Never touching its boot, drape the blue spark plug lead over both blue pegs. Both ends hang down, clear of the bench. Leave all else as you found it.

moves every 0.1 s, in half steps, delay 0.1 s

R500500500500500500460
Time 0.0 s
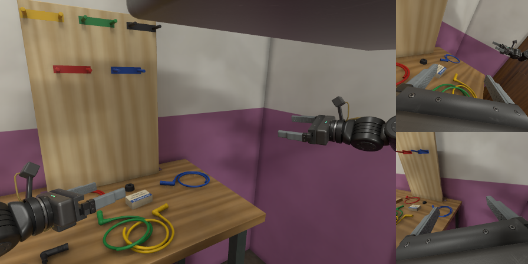C516 R571543434423507564561475576110e663491374 L448570373560507580579479443110e415518269

R493502501498500499460
R482506500496498496460
R462514501491496491460
R440522504487494485460
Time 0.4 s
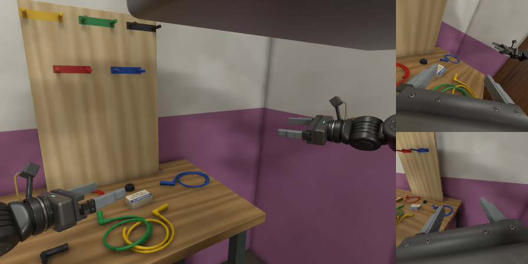C516 R569544434423509563560475576076e662492374 L448571373560507580579479443110e415518269

R419530506481494479462
R404536508479492476500
R396540506475492474500
R394540505475490474500
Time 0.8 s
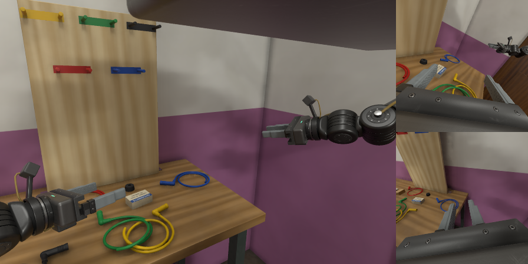C516 R553550436423527558553477582031e657495379 L448571373560507580579479443110e415518269

R394540505474490471500
R394540505474490471500
R396540506476490472500
R397542504475490474500
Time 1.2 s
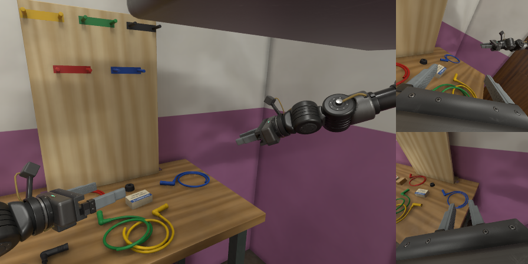C516 R532558437426549547544483588031e644503388 L448570373560507580579479443110e415518269

R400546504475492474500
R404552504475492474500
R407560503477492475500
R411564504479492476500
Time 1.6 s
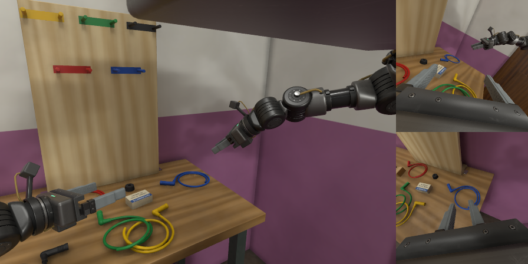C516 R513568438434567533537491592031e624510399 L448571373560507580579479443110e415518269

R419564502479492479500
R428558502481494479500
R446546500486494484500
R462530501490496488500
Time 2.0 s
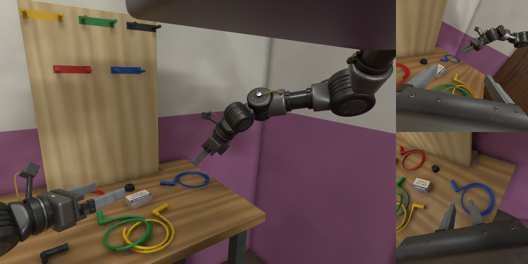C516 R498580439443579521532498595031e600513405 L448571374560507580579479443110e415518269

R479518501
hold
hold
hold
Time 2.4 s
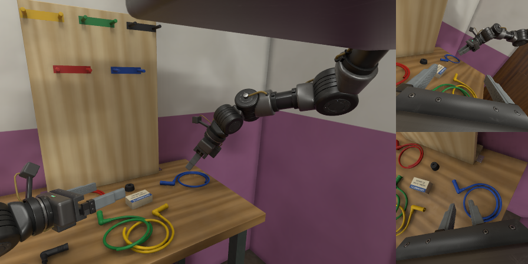C516 R494583439445582518530500595031e590513406 L448571373560507580579479443110e415518269

R498506499
R496516500500498500500
R494530499
R493542501500498500500
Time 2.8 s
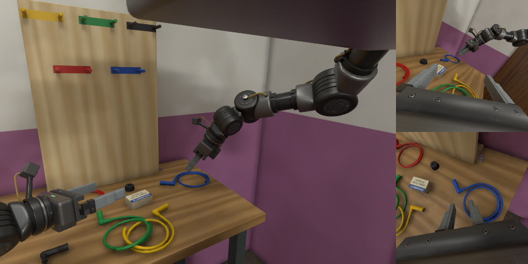C516 R493585439445582517530500595031e590514406 L448571373560507580579479443110e415518269

R493550501500496500500
R492554503
R493550501500498500500
R496544500
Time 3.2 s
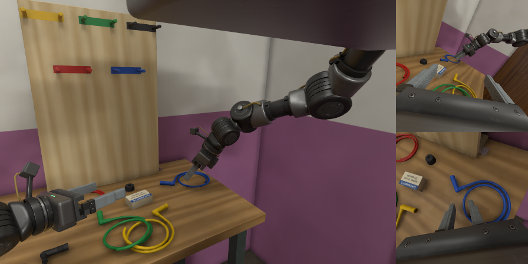C516 R492595439445582516528500596031e585515404 L448571374560507580579479443110e415518269

R500534500
R500526500
R500518500
R500512500
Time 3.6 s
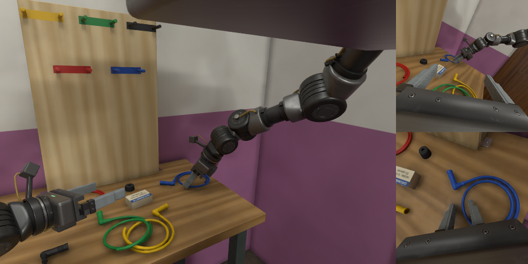C516 R491601439445582516528500596031e580517402 L448571373560507580579479443110e415518269

hold
hold
hold
R500504500498500499470
hold
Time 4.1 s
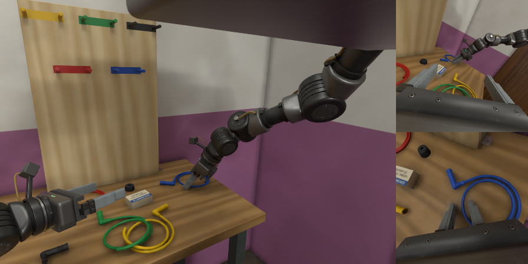C516 R491602439445582516528500596030e580517402 L448571373560507580579479443110e415518269

hold
hold
R497504492500498500500
hold
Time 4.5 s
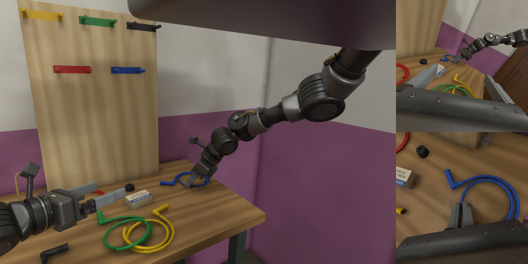C516 R492602440445582516528500596006e579517402 L448571374560507580579479443110e415518269

hold
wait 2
R498498495
R498490495
R497478496
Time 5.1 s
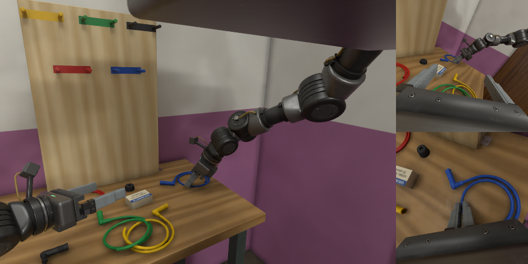C516 R491602439445582516527500596006e580517402 L448571373560507580579479443110e415518269

R498466499503498499500
R498454499506498501500
R498442499511496501500
R496430498515494501500e538492510
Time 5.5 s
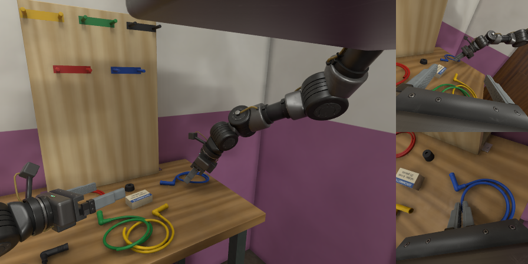C516 R491596439445582517527498596006e583516404 L448571373560507580579479443110e415518269

R494420499518492500500
R494408499523490503500
R492400498528488503500
R492396498532486503500
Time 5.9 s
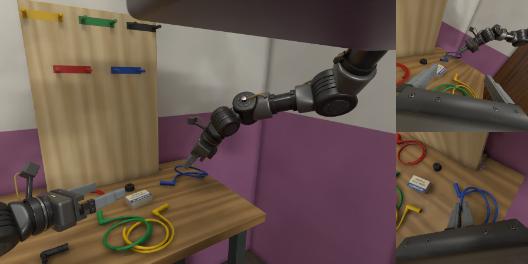C516 R490581439444579524522487597006e590513407 L448571373560507580579479443110e415518269

R491394500535486502500
R490392497537486503500
R491392496538484504500
R490390497540484504500e520478514
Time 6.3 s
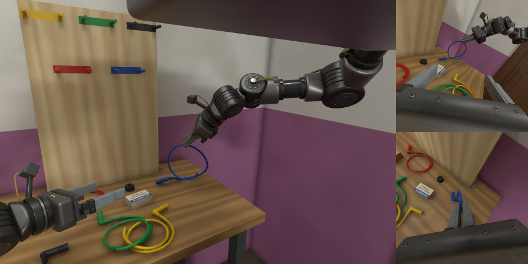C516 R489561438440572536513465593006e596508411 L448571374560507580579479443110e415518269

R490392497539484502500e515478514
R482390496539484502500
R479392494539484502500
R471396490538484504500
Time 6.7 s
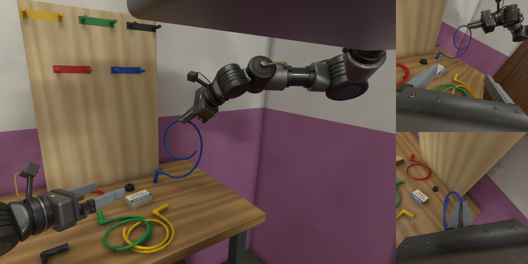C516 R486539438434559546505442581006e599503414 L448570373560507580579479443110e415518269

R464396487540486504500e482470522
R455396482540486504500e466450537
R448398479538484504500e452420552
R440400477537484503500e434380565
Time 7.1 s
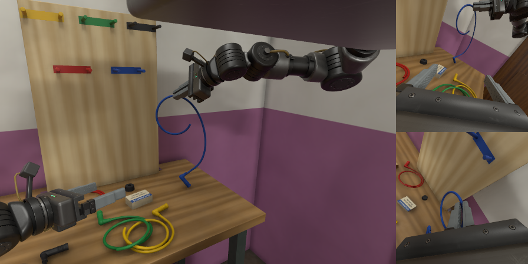C516 R480519435428545553499423563006e596497419 L448570374560507580579479443110e415518269

R437408475535486502500e419348564
R437412475535486502500e401336551
R437418473533486501500e397346531
R441424475530488502500e408368510
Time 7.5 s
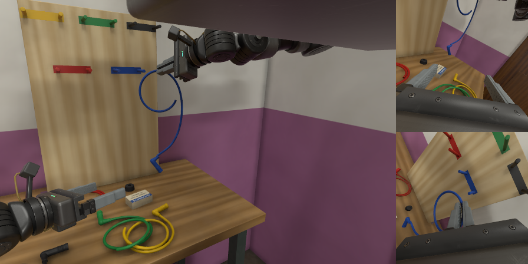C516 R468501430422530555495410543006e581471431 L448571374560507580579479443110e415518269

R446432478529490501500e418396499
R455446482522492500500e437420491
R465456485518494500500e452440489
R475468487513494502500e466458492
